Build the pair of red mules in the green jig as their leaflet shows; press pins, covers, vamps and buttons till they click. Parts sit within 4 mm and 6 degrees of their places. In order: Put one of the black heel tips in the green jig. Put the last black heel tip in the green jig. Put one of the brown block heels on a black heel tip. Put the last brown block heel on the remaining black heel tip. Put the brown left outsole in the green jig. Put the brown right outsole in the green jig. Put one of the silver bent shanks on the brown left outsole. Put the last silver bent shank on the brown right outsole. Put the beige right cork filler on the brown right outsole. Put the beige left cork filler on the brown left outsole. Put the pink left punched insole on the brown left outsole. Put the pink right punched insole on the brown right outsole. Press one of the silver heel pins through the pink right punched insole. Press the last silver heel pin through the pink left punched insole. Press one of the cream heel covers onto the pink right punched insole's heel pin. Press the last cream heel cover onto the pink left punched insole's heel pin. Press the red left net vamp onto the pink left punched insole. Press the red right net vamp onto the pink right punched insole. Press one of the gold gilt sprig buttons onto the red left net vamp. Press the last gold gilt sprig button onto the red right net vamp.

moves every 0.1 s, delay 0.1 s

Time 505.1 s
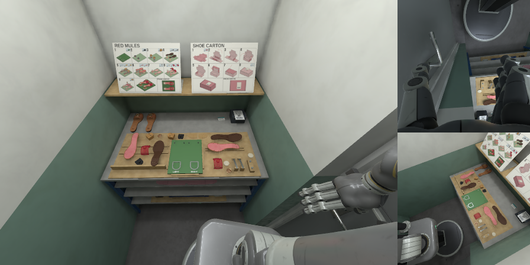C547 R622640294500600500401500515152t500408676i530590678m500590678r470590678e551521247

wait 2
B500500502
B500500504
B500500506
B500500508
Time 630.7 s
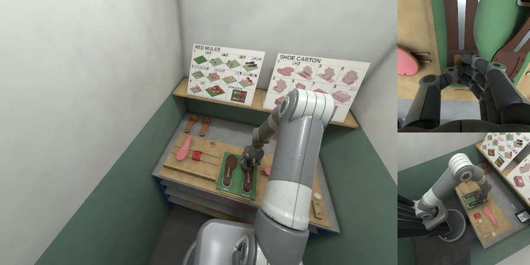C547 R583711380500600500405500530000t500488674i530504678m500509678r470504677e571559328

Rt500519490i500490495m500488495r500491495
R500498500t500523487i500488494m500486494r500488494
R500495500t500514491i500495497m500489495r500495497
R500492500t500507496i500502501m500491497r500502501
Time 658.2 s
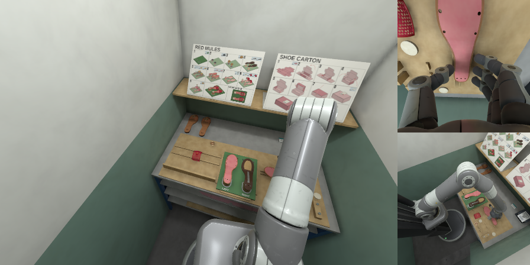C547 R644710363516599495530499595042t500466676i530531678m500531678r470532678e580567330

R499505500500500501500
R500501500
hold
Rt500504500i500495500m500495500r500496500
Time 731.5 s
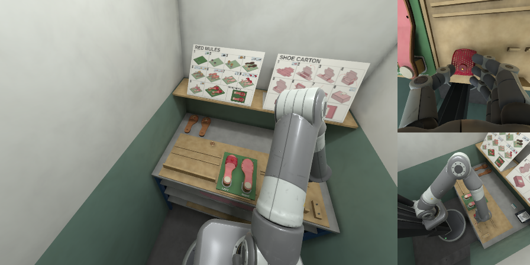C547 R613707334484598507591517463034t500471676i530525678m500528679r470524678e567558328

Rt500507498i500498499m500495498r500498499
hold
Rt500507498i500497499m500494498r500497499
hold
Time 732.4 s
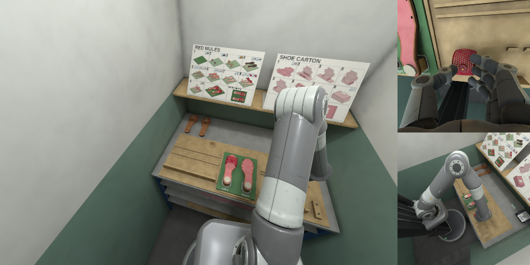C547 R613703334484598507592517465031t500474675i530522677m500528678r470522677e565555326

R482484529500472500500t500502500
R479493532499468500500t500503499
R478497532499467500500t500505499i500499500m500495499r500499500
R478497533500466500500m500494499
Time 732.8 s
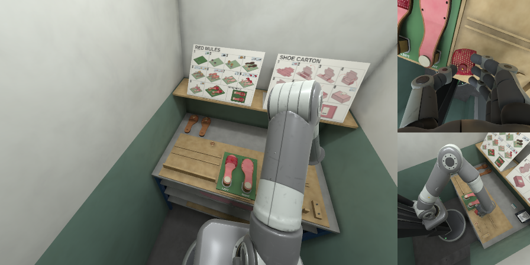C547 R604696347483599498598517510031t500473675i530523678m500528678r470524677e556552325

R478497533500466500500t500506498r500498499
R478497532500467500500t500506498i500499499m500493498e485506507
R478497532500467501500
R478497532500467501500
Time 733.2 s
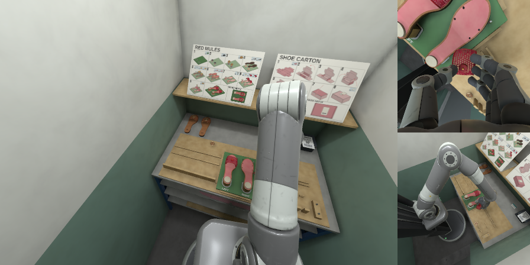C547 R594694361486599490580517558031t500474675i530522677m500529679r470522677e550554328

R479497531500468500500
R479498530500470500500
R483504525500475500500
R487510519500481500500
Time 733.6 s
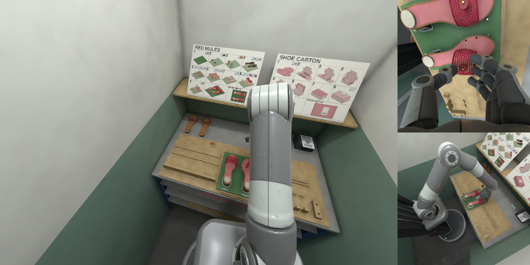C547 R585693375493598484544518588031t500474675i530521677m500529679r470522677e546557331

R493513511501489500500
R497512504501495500500
R499507500t500504498m500493498r500501500
Rt500502500i500502501m500495499r500502501
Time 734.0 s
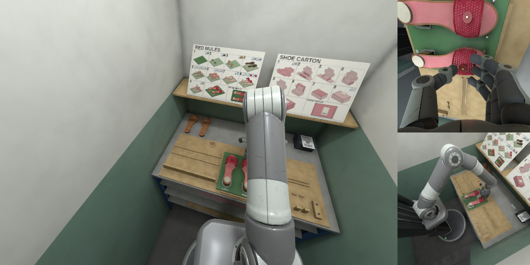C547 R582699379495598483530518594031t500474675i530521677m500529679r470522677e546561333

Rt500501500
Ri500502501r500502501
R501501500
R501505500501499500500
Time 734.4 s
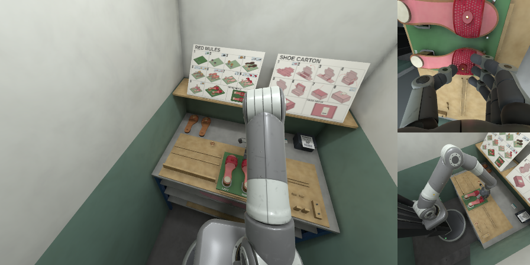C547 R582699379495599483530517594031t500473676i530523678m500528679r470524678e546561333

R500509500501498499500
R500509500
R499508500500499500500
R500505500
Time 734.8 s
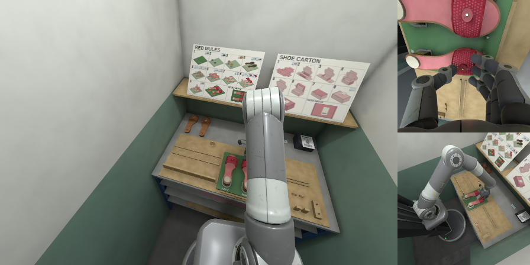C547 R583702379496599484528516595031t500473676i530523678m500528679r470524678e546562334

hold
R500502500t500503499
Rm500495499r500499500
Rt500505498i500499499m500494498
R500505500t500506498r500498499
R500508500t500507498i500498499m500493498
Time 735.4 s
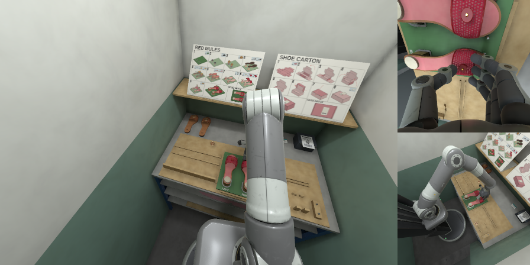C547 R582702379496599484528516595031t500473675i530522677m500528678r470523677e546563335

R500510500
R500513499
R500515499
R500515499
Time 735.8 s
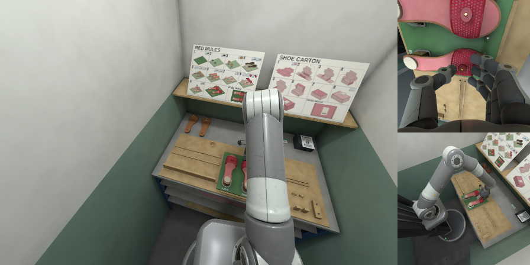C547 R583703380496599484528516595031t500472675i530521677m500527678r470522677e547563336

hold
hold
R500501500t500507499i500501501m500496500
R500500498t500501500i500505501m500499500r500505501
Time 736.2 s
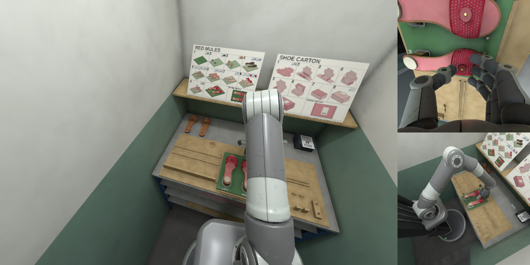C547 R582703380496599483528517595031t500473675i530522677m500527678r470522677e547563335

Rt500494501i500510501m500504500r500509501
Rt500492501i500510501m500505500r500510501
Rt500490501
Rt500490501
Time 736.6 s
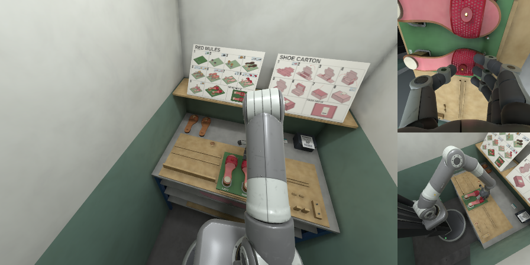C547 R582703379496599484528516595039t500470675i530532678m500532678r470531678e546563335

Rt500491501
Rt500493501
R500500500
Rt500501500
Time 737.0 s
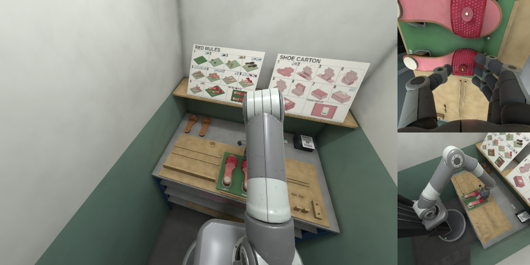C547 R582703379496599484528516595048t500461676i530533678m500533678r470532678e547563335

R500494501t500503500i500499500m500499500r500499500
R499485501i500501500m500501500r500501500
R490480509501500500500t500511500i500492500m500492500r500492500
R476481521502500499500t500512500i500489500m500489500r500489500
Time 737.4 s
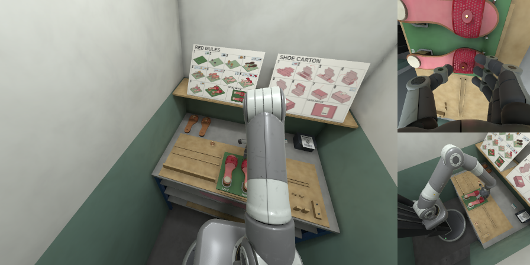C547 R580698381496599485528515595042t500465676i530531678m500531678r470531678e545560333

R464488533503500499500t500502500i500499500m500499500r500499500
R457499540503499499500t500508498i500495499m500495499r500496499
R456505542503499499500t500504500i500496500m500496500r500497500
R455506542504500499500t500507498i500496499m500496499r500497499
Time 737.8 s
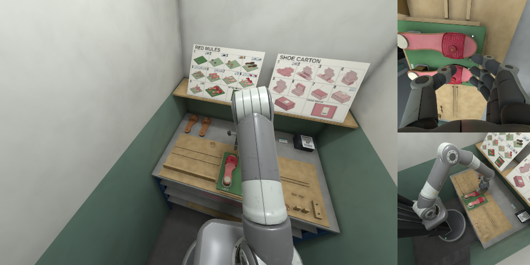C547 R563695397498599489527511596026t500474675i530523678m500524678r470524678e536563335

R455506542505500499500t500516495i500491498m500491498r500492498
R455506542505499499500t500502500i500498500m500498500r500499500
R456507542504499500500t500507498i500495499m500495499r500496500e479527511
R457507541504500500500t500493503i500503501m500503501r500502502
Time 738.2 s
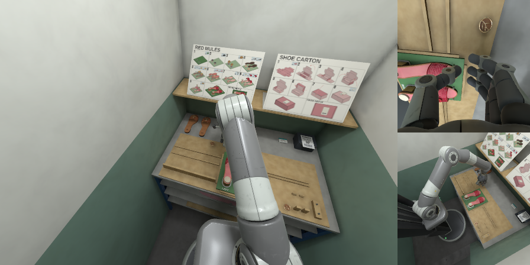C547 R543698416499600495527505596013t500482673i530518677m500518677r470520677e526574339

R462509536504500499500
R469512528504500499500r500502501
R480515519503500500500
R490515510
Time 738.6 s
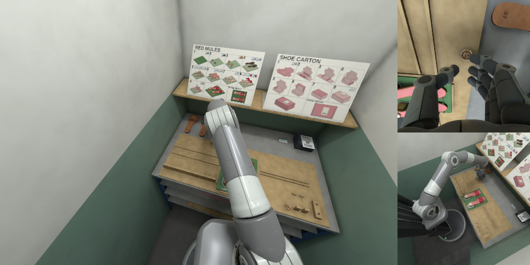C547 R529702428501600499527501596020t500477676i530521678m500521678r470521678e521584343

R497511504
hold
R501501500
hold
